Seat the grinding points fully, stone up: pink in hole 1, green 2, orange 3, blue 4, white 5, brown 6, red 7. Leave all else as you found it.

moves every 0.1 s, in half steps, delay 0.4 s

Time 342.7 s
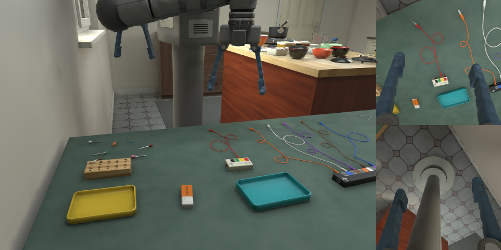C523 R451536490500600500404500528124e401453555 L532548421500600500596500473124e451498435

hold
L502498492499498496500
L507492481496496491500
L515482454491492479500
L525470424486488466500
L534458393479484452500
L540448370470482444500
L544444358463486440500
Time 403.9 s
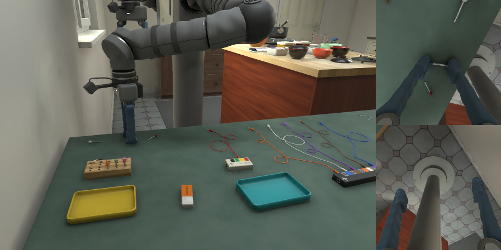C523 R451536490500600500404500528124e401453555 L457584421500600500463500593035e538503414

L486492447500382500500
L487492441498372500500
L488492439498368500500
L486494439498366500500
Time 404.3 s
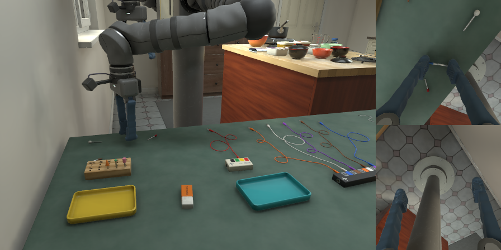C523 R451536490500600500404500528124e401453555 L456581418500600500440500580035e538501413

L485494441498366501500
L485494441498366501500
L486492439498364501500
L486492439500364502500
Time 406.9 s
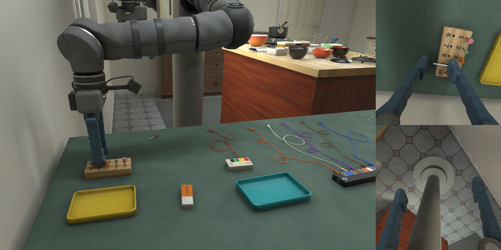C523 R451536490500600500404500528124e401453555 L447579383500600498519498402035e526506412

L500500500
hold
hold
hold
hold
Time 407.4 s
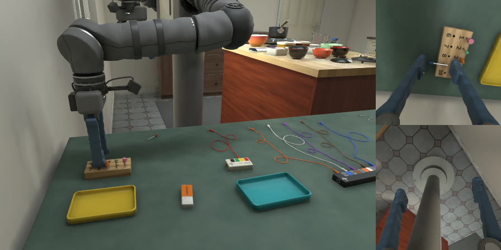C523 R451536490500600500404500528124e401453555 L447579383500600498519498402045e525506412

L500488500
L500478500500502500500
L500470500496508499500
L500472502488518497500
L500482502477536492500
L500490502466554486467
L500496502458570478500
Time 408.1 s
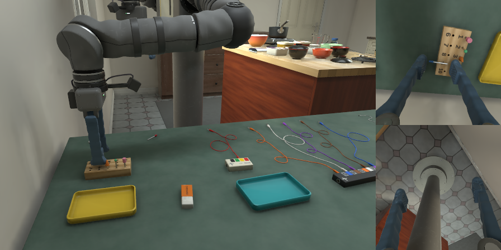C523 R451536490500600500404500528124e401453555 L447577383500600498518498402045e526505412

L499498504454578470500
L499500504452580462500
L499500504451580457500
L497498505452576450500
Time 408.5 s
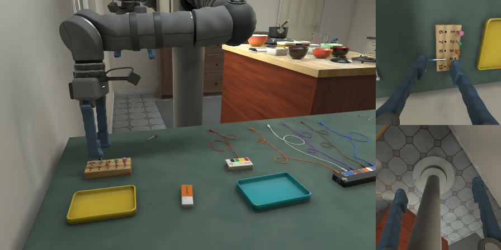C523 R451536490500600500404500528124e401453555 L447574383502599487501487401045e527504411

L499498506453574446500
L497498505455568438500
L499498504456564434500
L497496503459556432500
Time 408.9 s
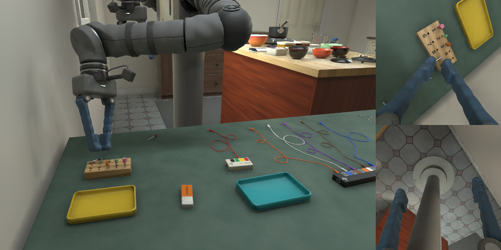C523 R451536490500600500404500528124e401453555 L447574384509590458454467418012e525507412

L499498504462548435500
L497508503469536447500
L499520504478524462500
L500528502
